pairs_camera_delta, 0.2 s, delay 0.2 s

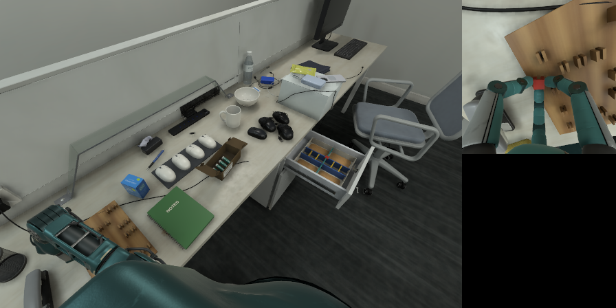R -503 311 652, 0 65 76, 100 6 -5, 18, tips 0 -20 152, 17 10 153, -11 6 152. Base. Head 41 49. Camera 1471, 0 -65 -76

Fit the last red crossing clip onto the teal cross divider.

position x=+0 y=-3 z=-3 grip=-18 thumb thumb_x=+0 thumb_y=+8 thumb_z=-3 index index_x=-10 index_y=-6 index_z=-5 middle middle_x=+7 middle_y=-4 middle_z=-5
